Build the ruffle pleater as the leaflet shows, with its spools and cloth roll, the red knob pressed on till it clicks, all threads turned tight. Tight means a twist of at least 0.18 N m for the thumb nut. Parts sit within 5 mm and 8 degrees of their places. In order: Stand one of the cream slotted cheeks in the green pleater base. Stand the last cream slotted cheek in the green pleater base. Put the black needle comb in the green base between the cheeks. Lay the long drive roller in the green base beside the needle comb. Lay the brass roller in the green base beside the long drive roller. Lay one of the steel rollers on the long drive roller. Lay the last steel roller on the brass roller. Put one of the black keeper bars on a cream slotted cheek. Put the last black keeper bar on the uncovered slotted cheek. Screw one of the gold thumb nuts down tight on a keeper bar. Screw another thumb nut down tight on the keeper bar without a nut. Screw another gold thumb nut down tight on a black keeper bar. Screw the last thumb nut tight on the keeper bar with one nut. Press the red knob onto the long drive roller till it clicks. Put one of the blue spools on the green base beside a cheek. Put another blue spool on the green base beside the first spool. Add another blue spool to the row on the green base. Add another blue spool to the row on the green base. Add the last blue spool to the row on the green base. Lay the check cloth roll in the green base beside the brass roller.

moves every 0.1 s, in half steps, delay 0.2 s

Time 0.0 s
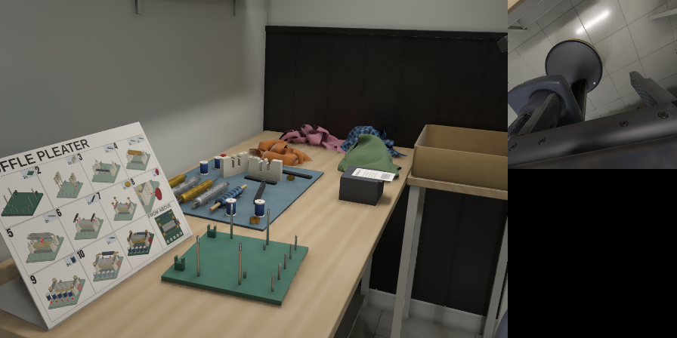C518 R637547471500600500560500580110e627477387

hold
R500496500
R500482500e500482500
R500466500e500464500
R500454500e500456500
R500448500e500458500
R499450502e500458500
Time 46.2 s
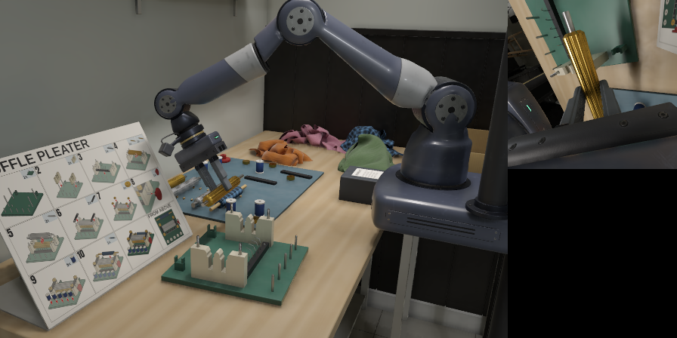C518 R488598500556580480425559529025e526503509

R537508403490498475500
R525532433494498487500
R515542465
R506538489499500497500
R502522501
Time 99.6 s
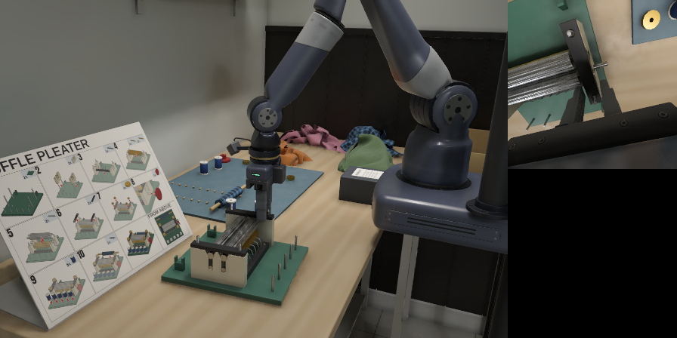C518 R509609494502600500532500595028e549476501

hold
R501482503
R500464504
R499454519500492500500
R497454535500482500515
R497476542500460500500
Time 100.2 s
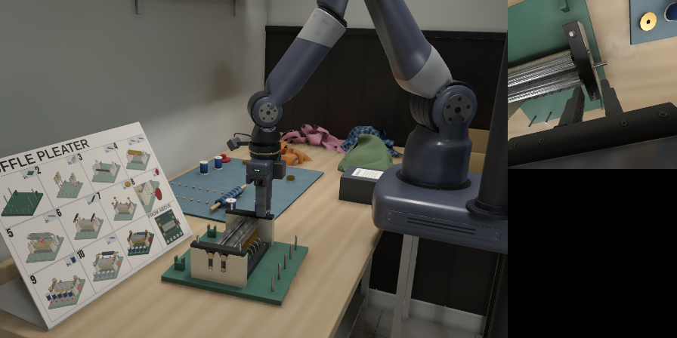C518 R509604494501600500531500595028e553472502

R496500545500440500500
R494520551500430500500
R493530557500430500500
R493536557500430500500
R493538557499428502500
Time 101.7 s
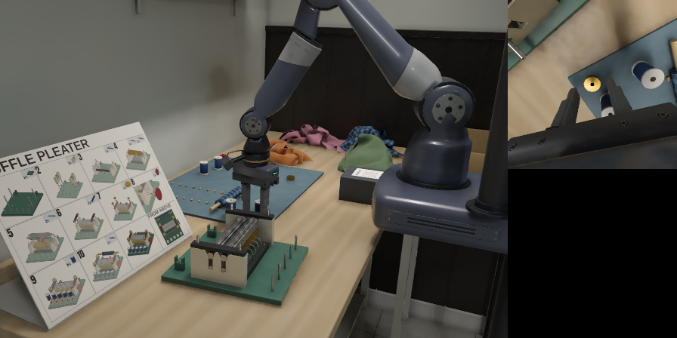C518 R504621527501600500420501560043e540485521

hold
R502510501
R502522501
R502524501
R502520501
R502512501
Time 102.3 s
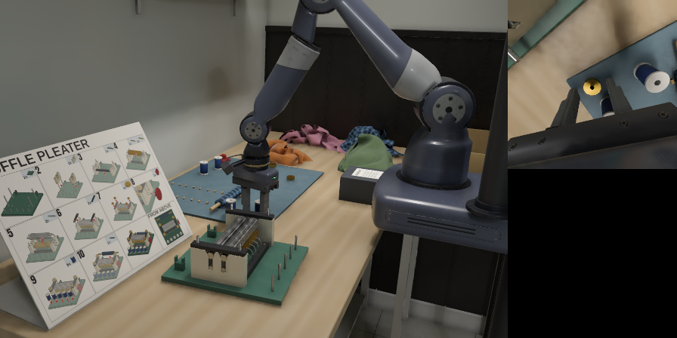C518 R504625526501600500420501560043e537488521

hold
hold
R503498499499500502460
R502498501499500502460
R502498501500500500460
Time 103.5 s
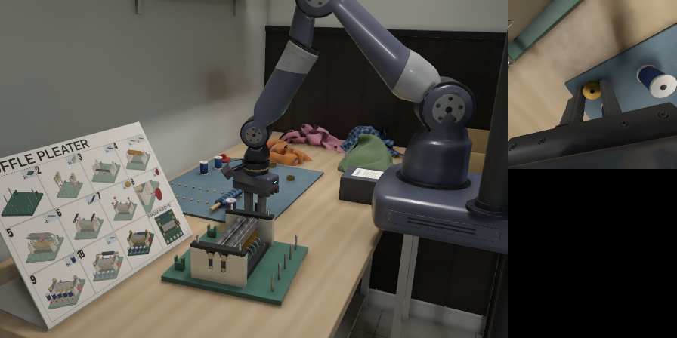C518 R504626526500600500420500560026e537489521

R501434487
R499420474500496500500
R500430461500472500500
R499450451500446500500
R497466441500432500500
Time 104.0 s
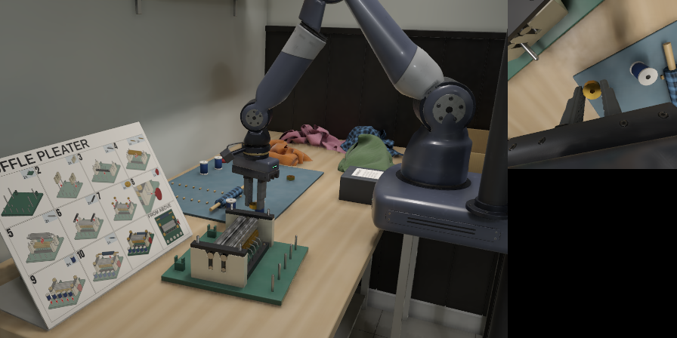C518 R503611522500600500418500557026e547477516

R496474432500426500500
R493480427500426500500
R493484422498426499500
R494484421498426499500
R494484419498424499500
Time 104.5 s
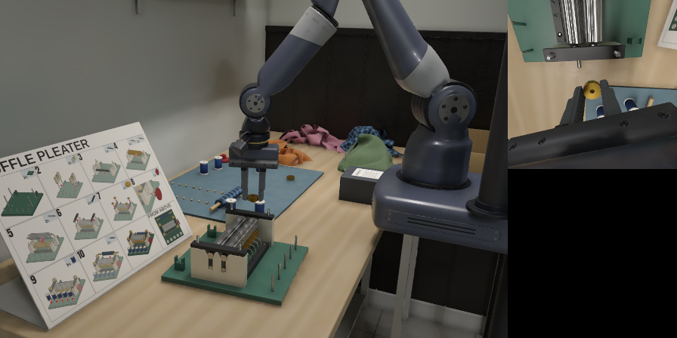C518 R502603504500600501400500494026e550474506

R492486418500424500500
R494486419500426500500
R494484421497426501500
R494484421498424499500
R496486421498426499500
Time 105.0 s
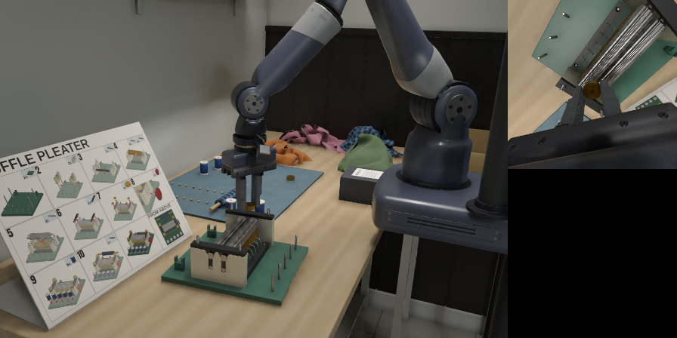C518 R500599481500600501429501430026e552474494

R495488423498426499500
R494488431497426501500
R494490436497426501500
R496494443500438500500
R496502447500454500500
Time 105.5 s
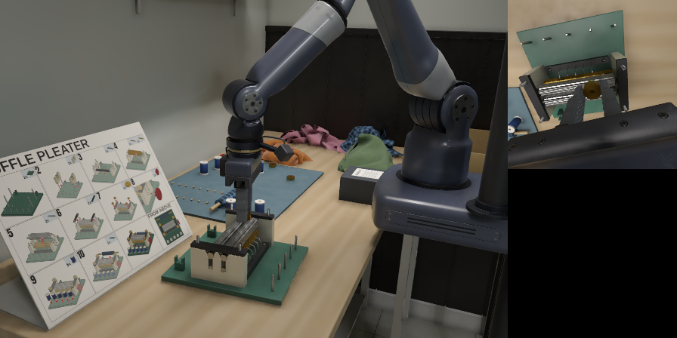C518 R498596460500600500493500400026e552477484

R497516463500474500500
R499526480
R500520494
hold
hold
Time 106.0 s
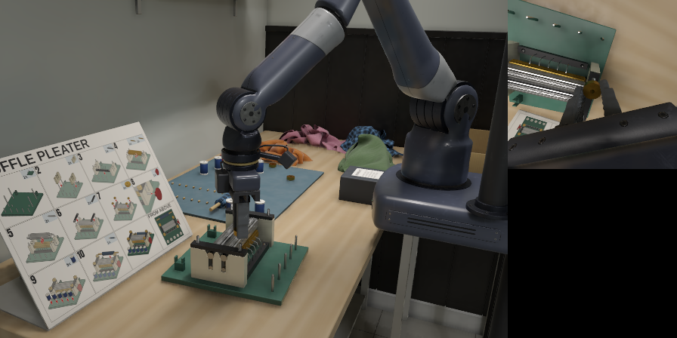C518 R497600450501600501522500402026e550481479

hold
R502502501
R502506501497500501500
R502506501
R501506503
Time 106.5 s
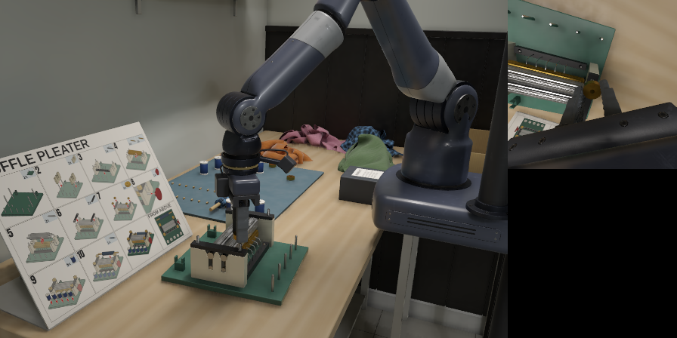C518 R497601450501600500522500402026e550481479

R501508503
R502508501
R502510501
R502512501
R502510501
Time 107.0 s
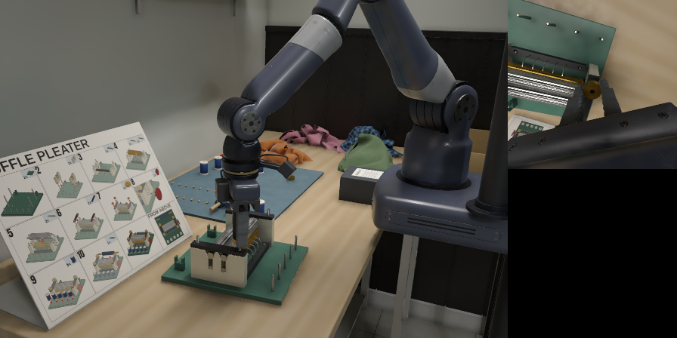C518 R497603450500600499522499402026e549483478

R502506501
hold
hold
R502502501500550500500
R502502501500600500500
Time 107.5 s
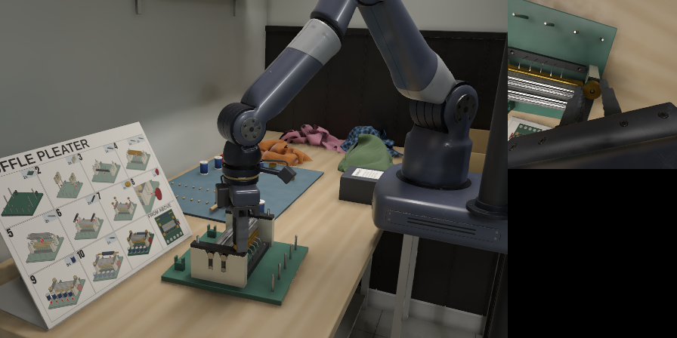C518 R497605450500600499522499402026e548483478

R502502501500616500500
R502502501501618498500
R502502501499620497500
R502502501500620500500
R502502501500618500500
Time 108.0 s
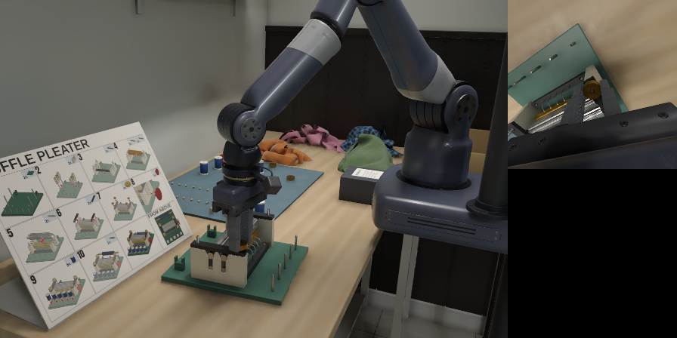C518 R497605450501600499428500431026e548484478

R502502501500620500500
R502502501500620500500
R500502500498618499500
R500502500498618499500
R500502500500618500500
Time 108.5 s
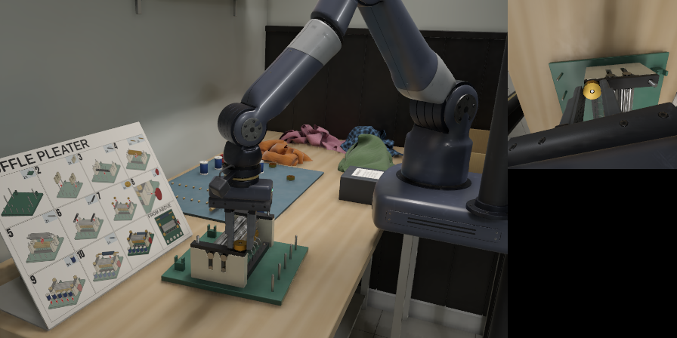C518 R497605450500600500406500535026e548484478

R500502500500620500500
R500502500498618499500
R500502500498618499500
R500502500500620500500
R500502500500618500500
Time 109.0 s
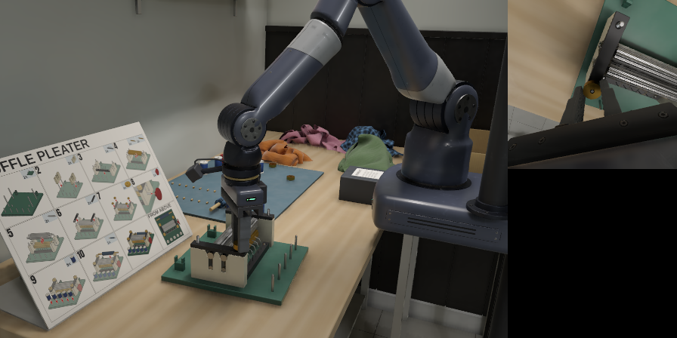C518 R497605450500600500489500599026e548484478

R499502502498618499500
R499502502500618500500
R499502502500620500500
R499502502500620500500
R499502502500618500500
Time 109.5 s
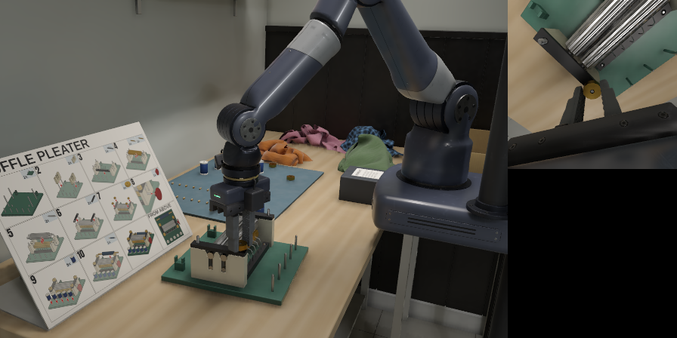C518 R497605450501600500584500553026e548484478

R501502503500618500500
R501502503500620500500
R501502503500618500500
R501502503500612500500
R501502503500570500500
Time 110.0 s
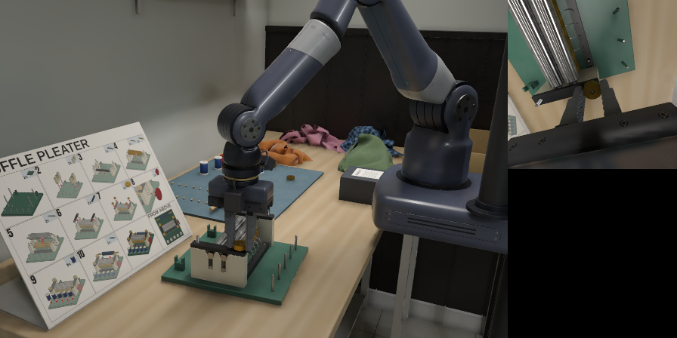C518 R497606450500600499585499448026e548484478

R501502503500526500500
hold
hold
R501502503500456500510
R501502503500410500508
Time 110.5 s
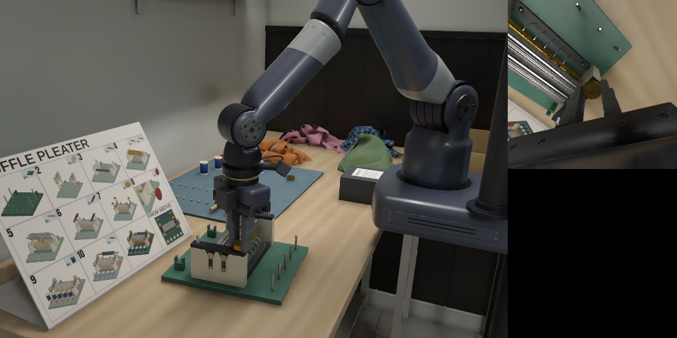C518 R497606450500600499566500425026e548484478

R502502501500392500500
R502498501500386500500
R502498501500384500500
R501498503499382502500
R502498501499382502500
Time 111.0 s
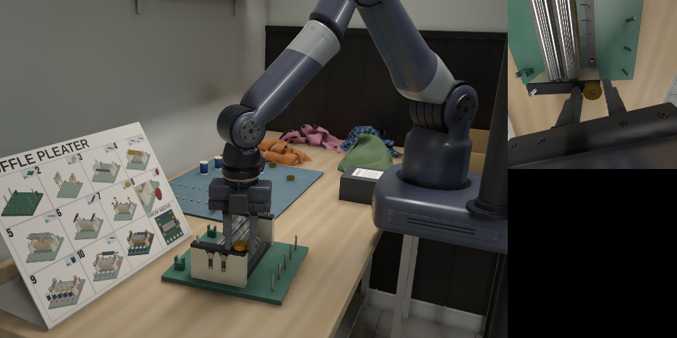C518 R497606450501600500599499514034e547484478

R502498501500382500500
R502500501500382500500
R501500503500382500500
R501498503500382500500
R502498501500382500500
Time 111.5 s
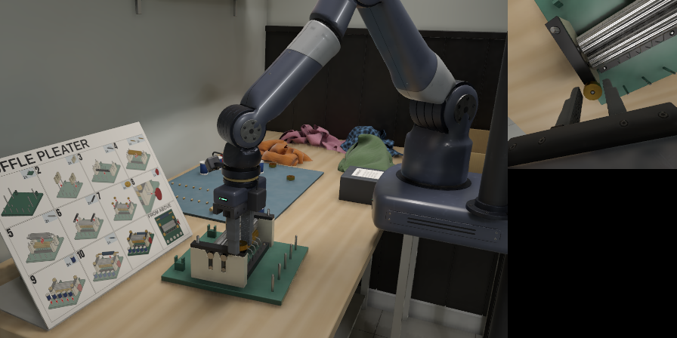C518 R497606450500600500531500595034e547484478

R502498501499382502500
R502498501499382502500
R502498501500380500500
R502500501500382500500
R501500503500382500500
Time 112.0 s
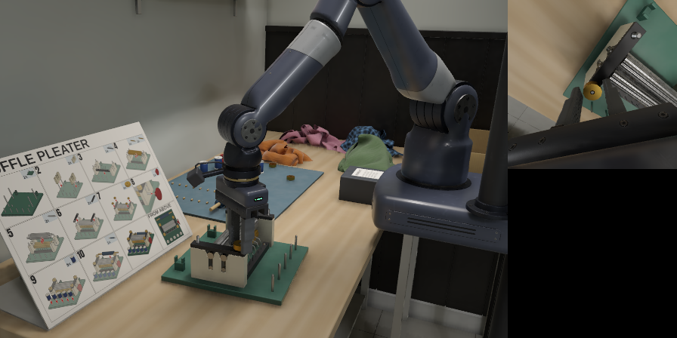C518 R497606450500600500428500569034e548484478

R501498503500382500500
R502498501499382502500
R502498501499382502500
R502498501500382500500
R501498503500380500492
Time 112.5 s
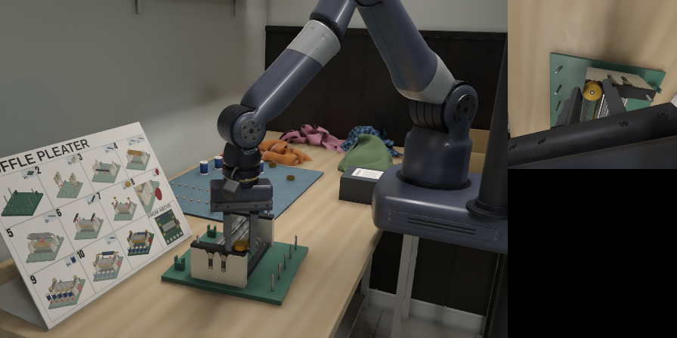C518 R497606450500600499406500466034e548484478

R501500503499382502500
R502498501499390502492
R502498501500432500500
hold
R502498501500496500492
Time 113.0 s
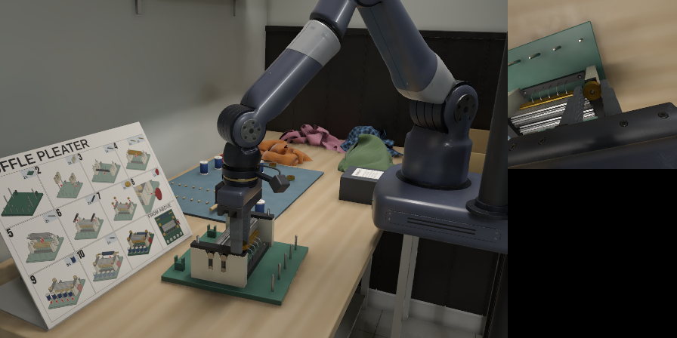C518 R497606450501600499475500403026e547484478

hold
hold
R502498501500550500500
R502498501500600500500
R502498501500616500500
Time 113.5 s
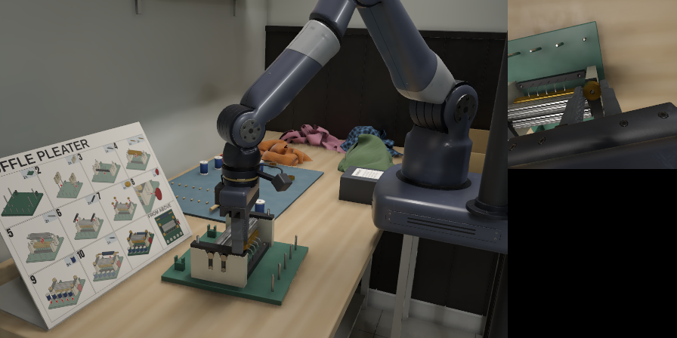C518 R497606450501600499463500407026e547484478

R502498501500618500500
R502498501500618500500
R502498501501616498500
R502498501501616498500
R502498501500618500500
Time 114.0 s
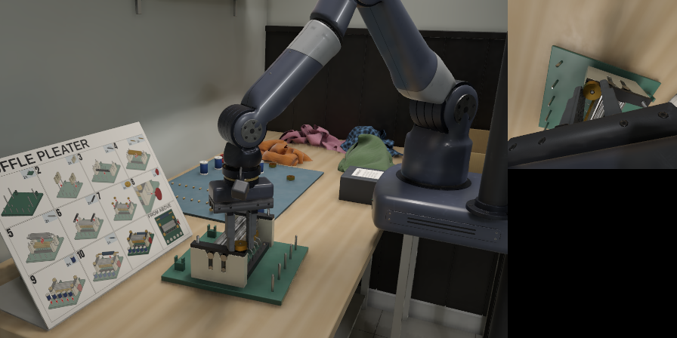C518 R497606450500600500400500491026e548484478

R500498500500618500500
R500498500498618499500
R500498500498618499500
R500498500500618500500
R500498500500618500500
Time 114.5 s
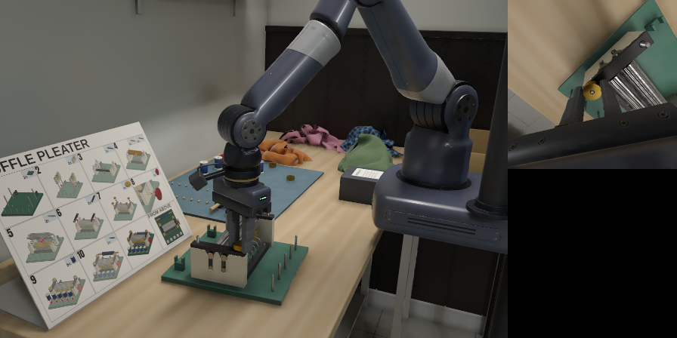C518 R497606450500600500449500586026e548484478

R500498500500618500500
R500498500500616500500
R499498502500616500500
R499498502500618500500
R499498502500618500500
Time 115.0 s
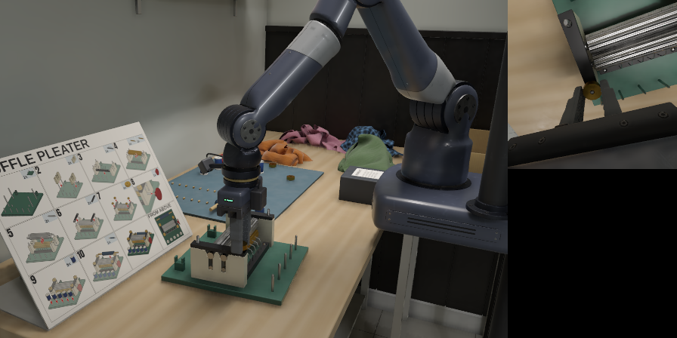C518 R497606450501600500554500584026e547484478

R499498502500618500500
R501498503500616500500
R501498503500618500500
R501498503500618500500
R501498503500616500500
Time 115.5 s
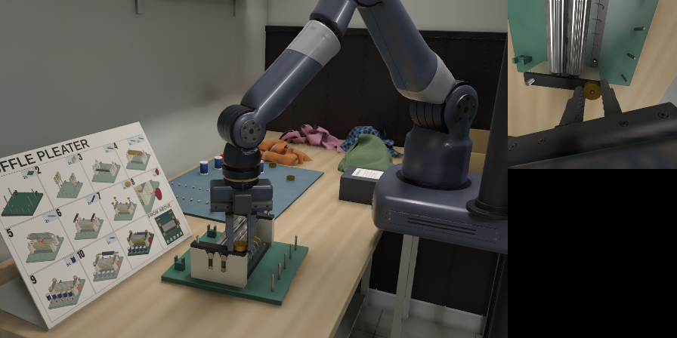C518 R497606450500600499599500488026e547484478

R501498503501608498500
R502498501501568498500
R502498501500524500500
hold
hold
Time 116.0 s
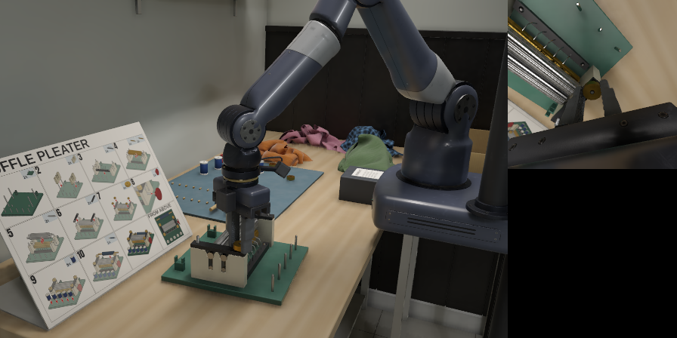C518 R497606450500600500565500424026e547484478

R501498503500454500510
R501498503500406500508
R502498501499386502500
R502498501499386502500
R502498501500382500500
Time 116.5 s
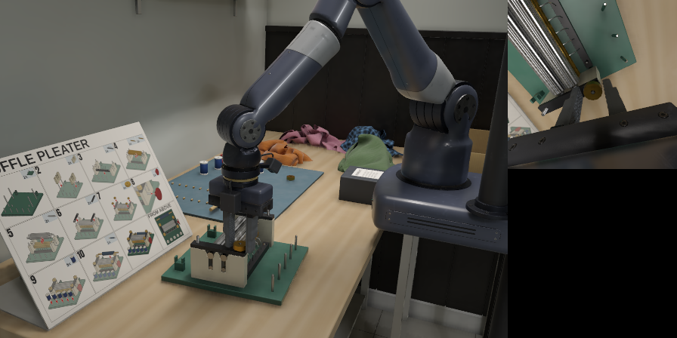C518 R497606450500600500595500470034e548484478

R502498501500382500500
R502498501500382500500
R501498503500382500500
R501500503500382500500
R502500501500380500500
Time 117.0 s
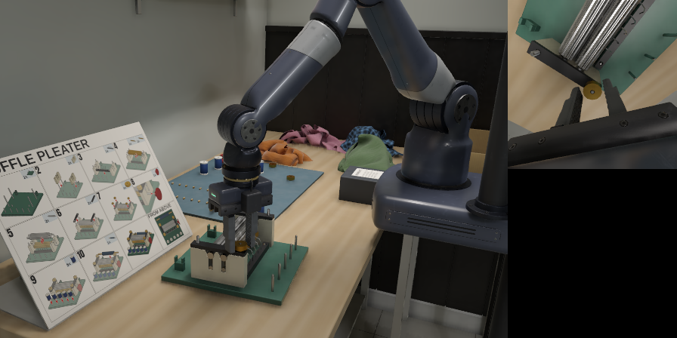C518 R497606450500600500569500572034e548484478

R502498501500380500500
R502498501500382500500
R502498501500384500500
R502498501498382499500
R501498503497382501500
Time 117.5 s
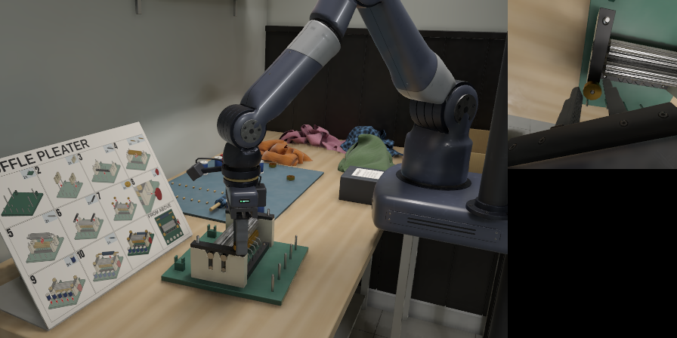C518 R497606450500600500464500593034e548484477

R501500503499382502500
R502498501502382501500
R502498501500380500500
R502498501499382502500
R501500503499384502500
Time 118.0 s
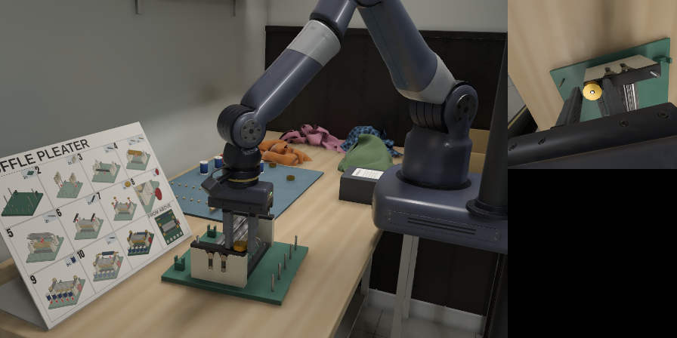C518 R497606450501600500400501508034e547484478

R502498501500380500500
R501498503500382500492
R502498501499382502500
R502498501499392502492
R502498501500430500500
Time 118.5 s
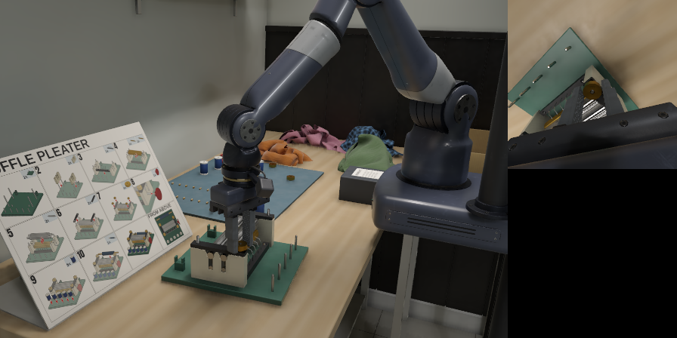C518 R497606450500600499449500414027e548484478

R502498501500476500492
hold
hold
R502498501500550500500
R502498501500598500500
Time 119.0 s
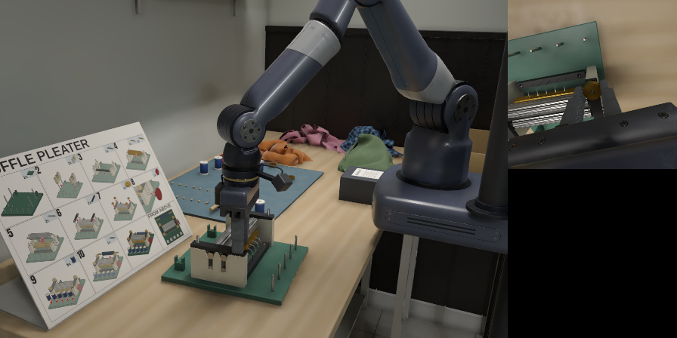C518 R497606450500600500477500403026e547484478

R502498501500616500500
R502498501500618500500
R502498501500618500500
R502498501500616500500
R502498501500618500500
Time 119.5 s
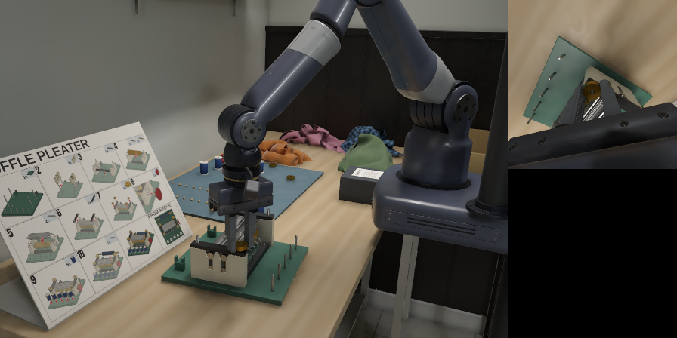C518 R497606450500600500405500469026e548484478

R502498501500616500500
R502498501498618499500
R500498500498620499500
R500498500499618497500
R500498500499618497500
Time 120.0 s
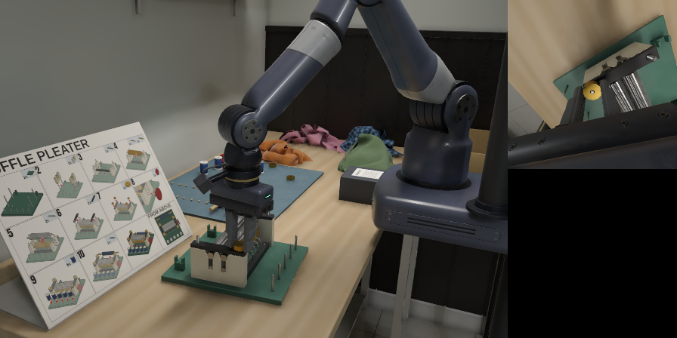C518 R497606450500600500430500572026e548484478

R500498500500618500500
R500498500499618502500
R500498500500618500500
R500498500500618500500
R500498500500618500500
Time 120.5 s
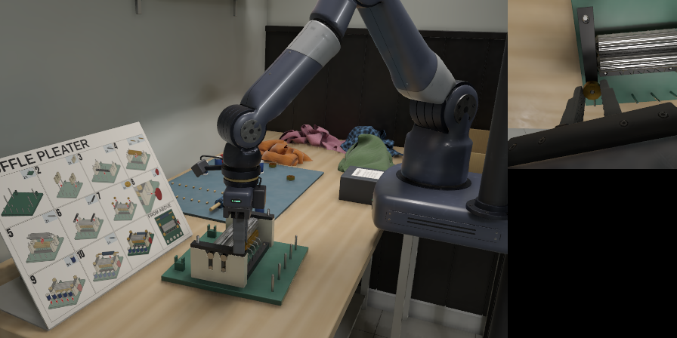C518 R497606450501600500533500594026e547484478

R499498502500616500500
R501498503500618500500
R501498503500618500500
R502498501500618500500
R502498501500616500500
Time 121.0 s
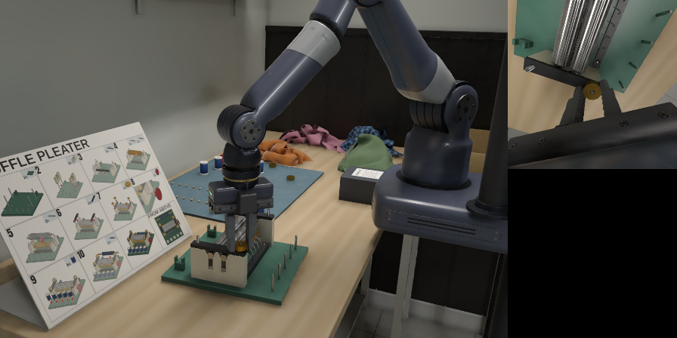C518 R497606450500600499599500511026e547484478

R502498501500616500500
R502498501500610500500
R502498501500568500500
hold
hold
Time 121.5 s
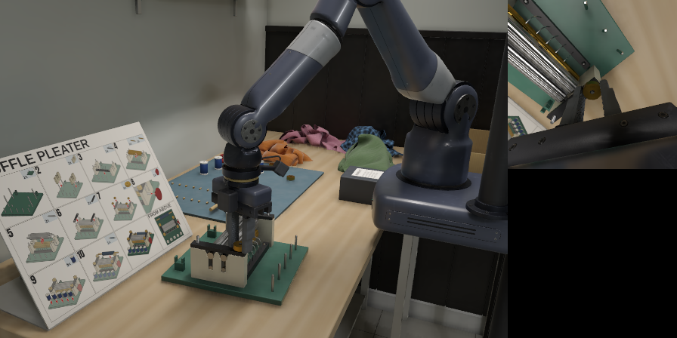C518 R497606450500600500567500425026e548484478

hold
R502498501500462500510
R502498501500422500508
R501498503500400500500
R501498503500388500500
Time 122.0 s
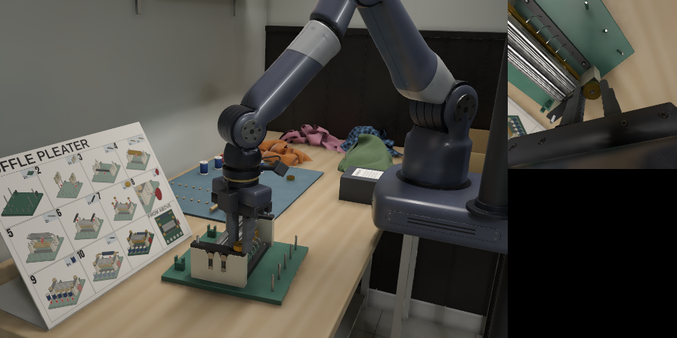C518 R497606450500600500584500446026e548484478

R501498503500382500500
R502498501500380500500
R502498501500382500500
R502498501499382502500
R501498503499382502500
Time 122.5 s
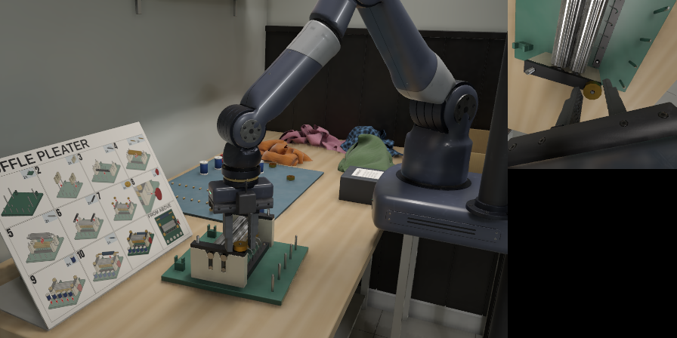C518 R497606450501600500587500550034e547484478

R502498501500380500500
R502498501500382500500
R502500501500382500500
R501498503500382500500
R501498503500382500500
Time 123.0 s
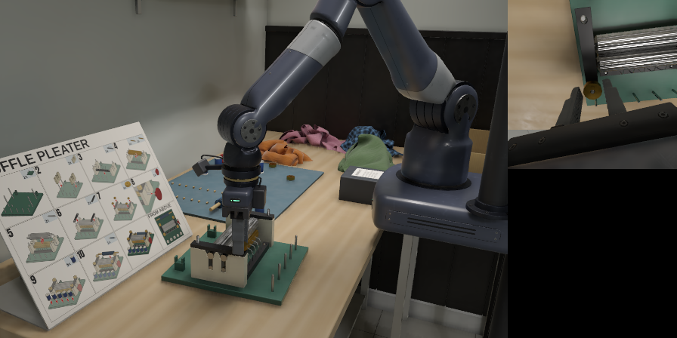C518 R497606450500600500493500600034e548484478

R502498501499382502500
R502500501499382502500
R502498501500382500500
R501498503500382500500
R501498503500380500500
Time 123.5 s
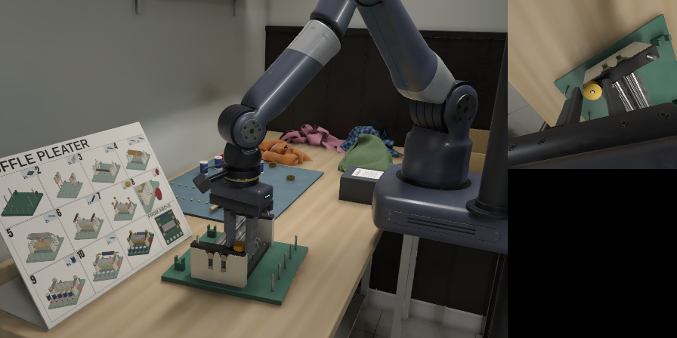C518 R497606450500600499407501537034e548484478

R502500501499380502500
R500500500499382502500
R502498501499382502500
R502498501500382500500
R502498501500384500492
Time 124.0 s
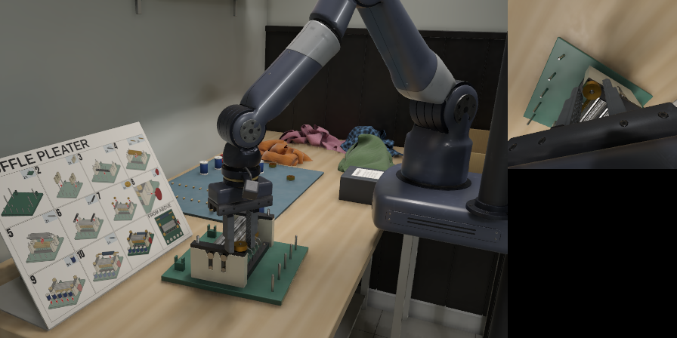C518 R497606450500600499427500432034e547484478

R502498501499382502500
R501498503499390502500
R500498500499432502492
hold
R500498500500496500500
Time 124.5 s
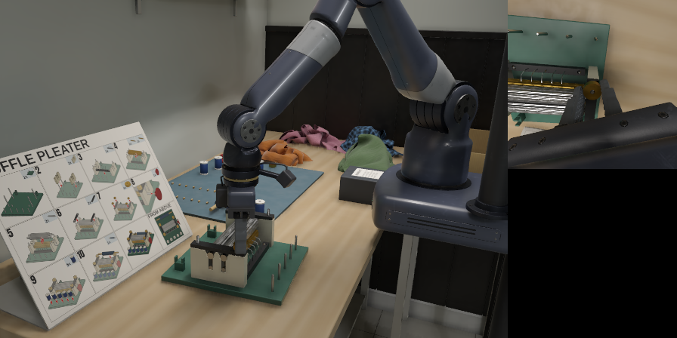C518 R497606450500600500514500401026e547484478

hold
hold
hold
R500498500500550500500
R500498500500600500500
R500498500500618500500
